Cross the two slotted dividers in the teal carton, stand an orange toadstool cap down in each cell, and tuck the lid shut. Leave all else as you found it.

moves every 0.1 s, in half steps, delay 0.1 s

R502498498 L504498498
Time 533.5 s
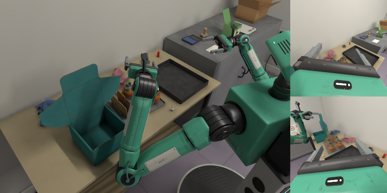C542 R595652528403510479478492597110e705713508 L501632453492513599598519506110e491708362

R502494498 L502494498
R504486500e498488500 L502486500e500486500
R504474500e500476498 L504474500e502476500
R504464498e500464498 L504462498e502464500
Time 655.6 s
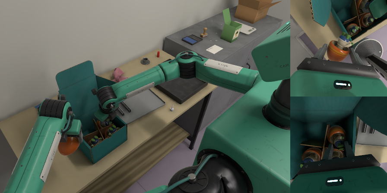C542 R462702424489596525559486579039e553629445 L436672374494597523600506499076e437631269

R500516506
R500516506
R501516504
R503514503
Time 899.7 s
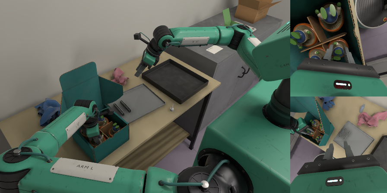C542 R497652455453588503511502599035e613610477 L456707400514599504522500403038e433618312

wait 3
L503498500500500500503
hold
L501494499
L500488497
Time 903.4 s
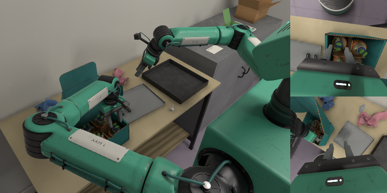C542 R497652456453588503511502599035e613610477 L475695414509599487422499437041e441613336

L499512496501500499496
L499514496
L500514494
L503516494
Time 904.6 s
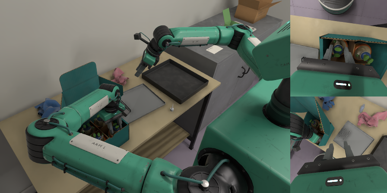C542 R497652456453588503511502599035e613610477 L475706413510599488422500437037e441619335

hold
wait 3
L501498499500500500497
L501498499500500500496
L501498499500500500497
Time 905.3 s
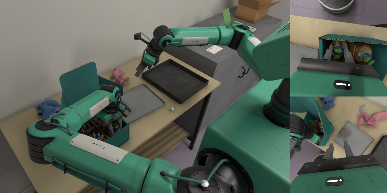C542 R497652456453588503511502599035e613610477 L475706413510599488422500437033e441619336

hold
L501498499500500500497
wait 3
L501498499500500500495
hold
L501496499500500500495
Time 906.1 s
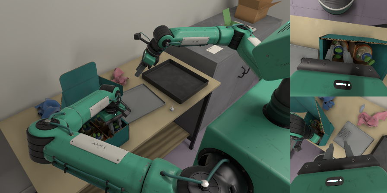C542 R497652456453588503511502599035e613610477 L475706413510599488422500437030e441619336

L500494497
L499492499
L496492499
L496492499
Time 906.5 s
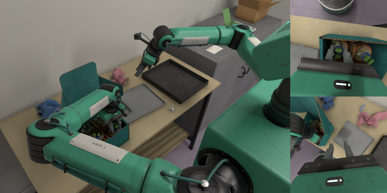C542 R497652456453588503511502599035e613610477 L475705413510599488422500437030e441619336

L494494497
L493496499
hold
L499498499
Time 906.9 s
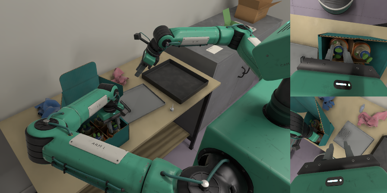C542 R497652456453588503511502599035e613610477 L473704413510599488422500437030e441619335

hold
hold
L500496497501484501500
L497494497503468503500
L499494499504464501500
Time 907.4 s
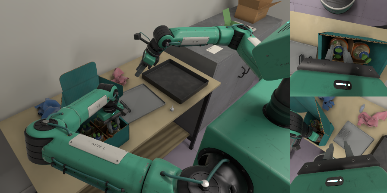C542 R497652456453588503511502599035e613610477 L473704413510599490430500429030e440618334

L501496499503464500500e497496494
L500498497500464500500
L500496500500462500500
L501498499500462500500
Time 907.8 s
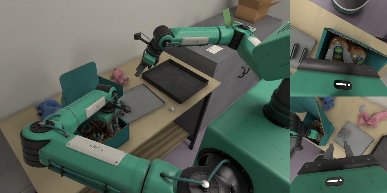C542 R497652456453588503511502599035e613610477 L473704413512599494453500412030e439618332

L501498499500464500500
L501498499500464500500
L501498499500462500500
L501498499500462500500
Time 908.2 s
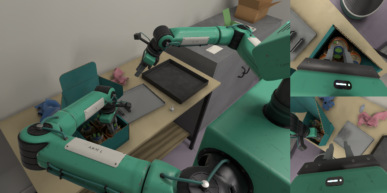C542 R497652456453588503511502599035e613610477 L473704413513599497479500402030e438618330

L500498500501464501500
L500498500501464501500
L501498499500462500500
L501498499500462500500
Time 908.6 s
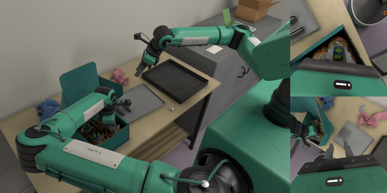C542 R497652456453588503511502599035e613610477 L473704413512599501508501400030e438618328

L503498500501464499500
L503496500501464499500
L501496499500464500500e500496500
L500498500500464500500
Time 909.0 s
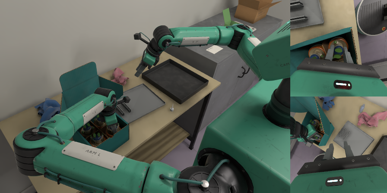C542 R497652456453588503511502599035e613610477 L473704413512599505535501406030e437618327

L500498500500462500500
L500500497500462500500
L500498497500464500500
R501498499 L501498499500464500500
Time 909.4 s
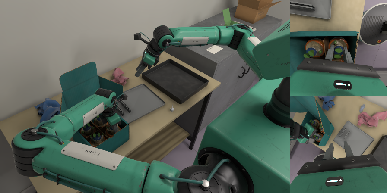C542 R497652456453588503511502599035e613610477 L473704414510599508560501420030e437617326

L501498499500462500500
L500498500500462500500
L499498499500464500500
L499498499500464500500e500492503
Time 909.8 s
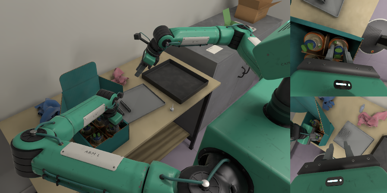C542 R497652456453588503511502599035e613610477 L472704414507599511580501440030e437617325

L499498499501462501500
L500496500500464500500
L499496499500464500500
L497498500500462500500
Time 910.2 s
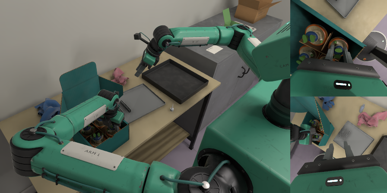C542 R497652456453588503511502599035e613611477 L472704414504599513594501465030e437616325

L497498500500466500500
L499498499500480500500
hold
hold
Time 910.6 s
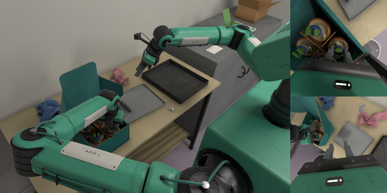C542 R497652456453588503511502599035e613611477 L471704414501599513598501481030e437617325

hold
L499500499
L497502497501498499500
L496502499
L496502499503500500500
L497502500
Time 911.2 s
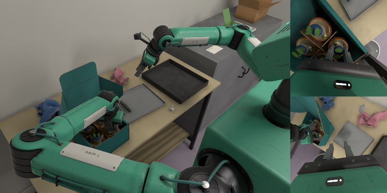C542 R497652456453588503511502599035e613611477 L470705414502599514598501482030e437617325

L499502499
L499500499
hold
hold
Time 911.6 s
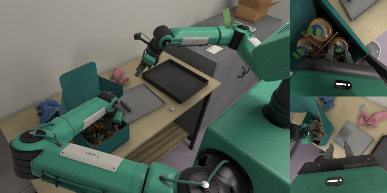C542 R497652456453588503511502599035e613611477 L470705414502599514598501481030e436618324

hold
hold
L501500499
L501502499
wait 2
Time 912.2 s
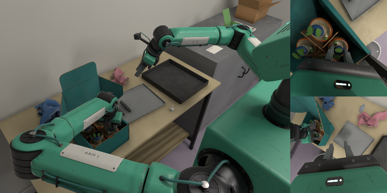C542 R497652456453588503511502599035e613611477 L469706414502599514598501481030e437618324

hold
L503500500
hold
L501500499
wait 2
L501500499500500500509
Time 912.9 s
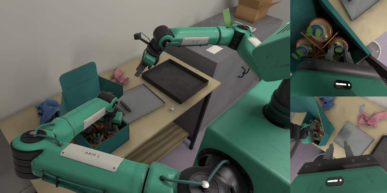C542 R497652456453588503511502599035e613611477 L470706414502599514598501481030e437618325

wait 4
L501500499500500500510
L501500499500500500504
hold
hold
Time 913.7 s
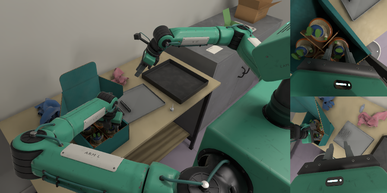C542 R497652456453588503511502599035e613611477 L470706414502599514598501481034e437618325

L501496499500500500504
hold
hold
hold
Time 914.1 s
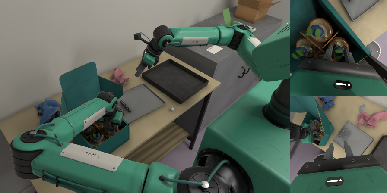C542 R497652456453588503511502599035e613611477 L470706414502599514598501481038e437618325

hold
hold
hold
hold
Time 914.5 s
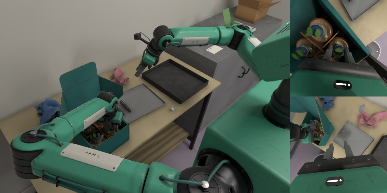C542 R497652456453588503511502599035e613611477 L470706414502599514598501481038e437618325

hold
hold
hold
L501500499500500500504
hold
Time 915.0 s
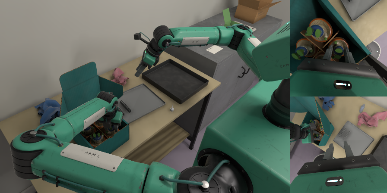C542 R497652456453588503511502599035e613611477 L470706414502599514598501481038e437618325

L500496497
L500488497
L501484496
L501484496
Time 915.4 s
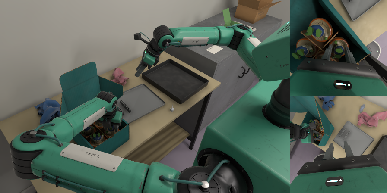C542 R497652456453588503511502599035e613611477 L469705414502599514598501481042e436617324

L501480496
L501474496
L500468494
L500466494
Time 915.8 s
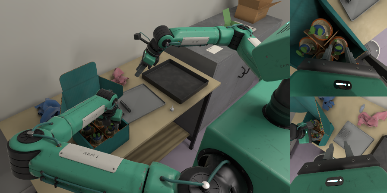C542 R497652456453588503511502599035e613611477 L470700414502599514598501481042e436615323

L501462493
L501458493
R496498493 L493446482503498500497
R483498486 L480430463510494499496e488464442
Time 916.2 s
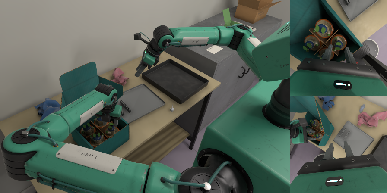C542 R497652456453588503511502599035e612611477 L469692412502599514598501481042e435610319

R475498480501500501497e470498496 L468420450516490499500e485464416
R472498477e466498494 L462418447516488499500
R472498480e469498494 L456420450516488499497
R473502481 L446426455516490499500
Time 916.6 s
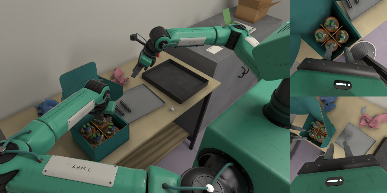C542 R491652452453588504511502599032e606610476 L462675402501597525599502489035e432603299

R473500481499498501497 L437430462516490499497
R473500481 L428438464517488497500
R475498480501500501500 L420446470517488497497
R475498480 L412456474516488499500
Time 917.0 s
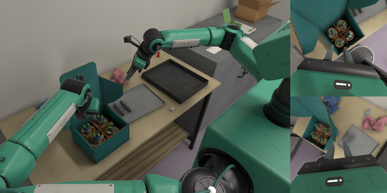C542 R485652448452588503510503599029e599610474 L447661394500593537600501498029e433602279

R473500481501500501497 L407462480516488499497
R475500483500500503496 L405466484516490499500
R482498487 L428474490511492500500
R493498493 L467486496
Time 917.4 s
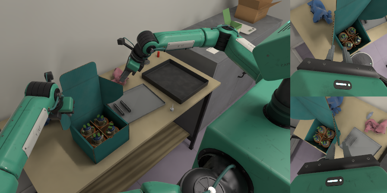C542 R479652444451587504511502599025e593610473 L426653390498588548600499506026e435604270

hold
L506496500
hold
hold
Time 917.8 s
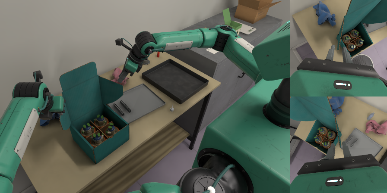C542 R478652444451587503511502599025e593610472 L424652390498588548600499507026e435604270

hold
R497514503501500499500 L506514509501498501500e497498514
R491530506503498500500 L508530517e496502518
R490534507 L507532518501498501500e496506518
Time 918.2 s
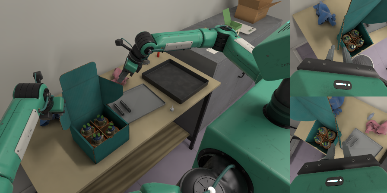C542 R477655444452588504510501599025e592612472 L424655391497587549600499508026e434604272

R490528504e487510496 L503528517
R490522501e486508494 L503522514
R492518500 L503522511
R492520500 L504522513
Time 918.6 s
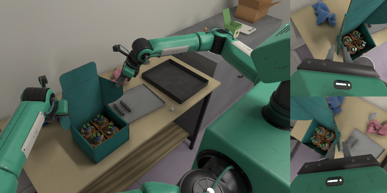C542 R474661445452587504510501600025e590614471 L424661395496587549600499508026e434605275

R492522500 L504522513
R496510501 L503510508
R500502500
hold
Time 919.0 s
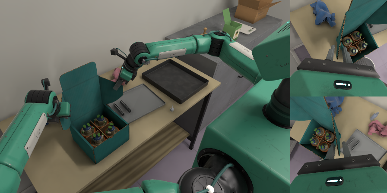C542 R472665445451587504510501600025e588616471 L424665397496587549600499508026e433606277

R504498499500500500497 L503496497500500500497
hold
R503498500500500500497 L503498500500500500497
R503498500
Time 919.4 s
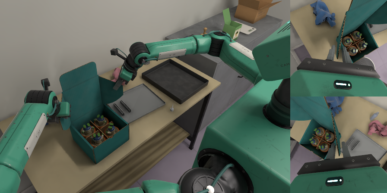C542 R472665445451587504510501600020e588616471 L424665397497587549600499508021e433606277

R503498500500500500497 L503498500500500500497
hold
R504498499500500500497 L503496500500500500497
hold
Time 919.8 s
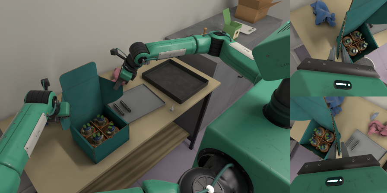C542 R472665445452587504510501600014e588616471 L424665397497587549600499508015e433606277

R503498500500500500497 L503498500500500500497
hold
R503498500500500500497 L504498499500500500497
hold
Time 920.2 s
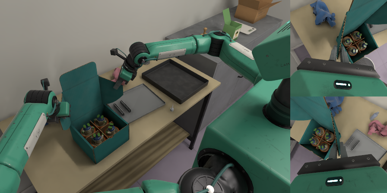C542 R472665445452588504510501600005e588616471 L424665397497587549600499508008e433606277

R504498499501500501497 L503496500500500500497
hold
hold
hold
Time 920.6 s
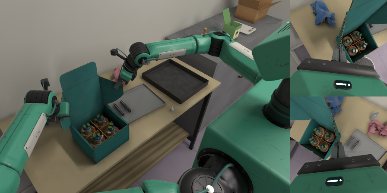C542 R472665445452587505510500600002e588616471 L424665397497587549600499508003e433606277

hold
R503498500499500501508
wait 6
L506496500
hold
hold
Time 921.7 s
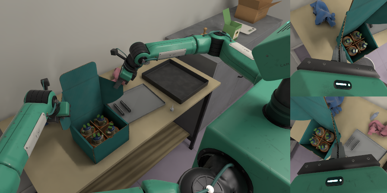C542 R472665445451587504510501600003e589616471 L424665397497587549600499508003e433606277

hold
R501498496500504500500 L507496501501494501500
R501498493500510500500 L511496500501488501500
R501498487501518501500 L516496501500484500500
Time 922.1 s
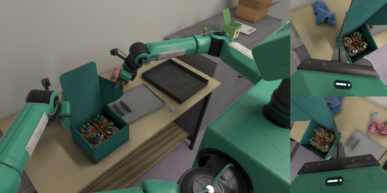C542 R472665444452587506514501599003e588616470 L425665397494587549599499513003e433606277

R501498484501522501500 L518496501500480500500
R500498483501524501500 L520498503500476500500
R500498483500524500500 L521498504500476500500
R497498483500524500500 L520498506500476500500
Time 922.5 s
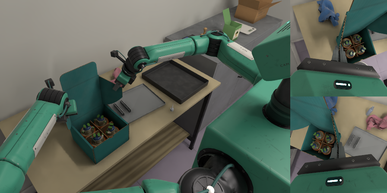C542 R472665441453587515531500595003e584615469 L429665398485587547595500530003e433605279

R497500483501524501500 L520498506500476500500
R497500483501524501500 L520498506501476501500
R497500486500522500500 L520498506501476501500
R497500489500518500500 L517498506500482500500
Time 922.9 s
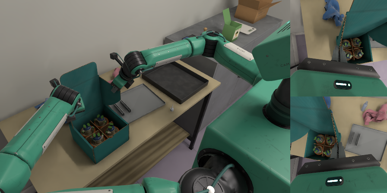C542 R470665437456587524548500588003e578615466 L432665399476586544588500547003e432605283

R500500492500512500500 L513498504500488500500
R501500496500506500500 L507498501501494499500
hold
L503498500500500500500
